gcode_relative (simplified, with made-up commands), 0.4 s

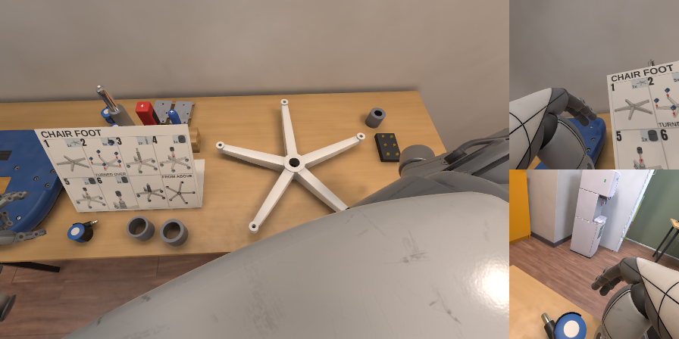R 82 -574 92, -8 -32 -95, -97 25 0, 92, tips 10 -3 134, 26 105 135, 6 106 135, -11 44 71. L 552 414 179, 45 -43 -78, -88 -9 -46, 93, tips 10 3 134, 26 -105 135, 7 -106 135, -11 -43 71. Base. Camera 110 -29 813, 42 -21 -88, -44 -90 0

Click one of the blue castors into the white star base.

T1 G91 G1 X0.0 Y0.0 Z0.0 A0.0 B0.0 C0.0 S92.3
T2 G91 G1 X-40.8 Y19.6 Z-70.4 A-24.8 B18.4 C6.0 S92.4
